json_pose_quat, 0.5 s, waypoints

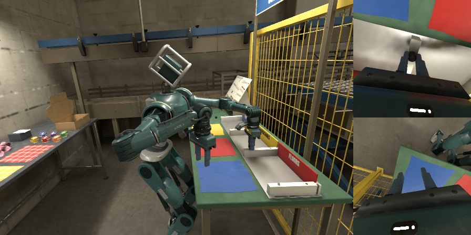R 299 -373 156, -1 0 -100, -75 66 1, 46. L 516 -26 59, 0 0 -100, -28 96 0, 19. Base. Camera 419 -1027 559, -30 90 -30, 95 30 -7
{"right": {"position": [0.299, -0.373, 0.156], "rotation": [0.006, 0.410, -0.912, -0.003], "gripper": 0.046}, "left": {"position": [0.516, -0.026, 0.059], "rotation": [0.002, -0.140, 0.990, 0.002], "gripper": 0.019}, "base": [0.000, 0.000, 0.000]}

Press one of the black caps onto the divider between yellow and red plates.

{"left": {"gripper": 0.036}}
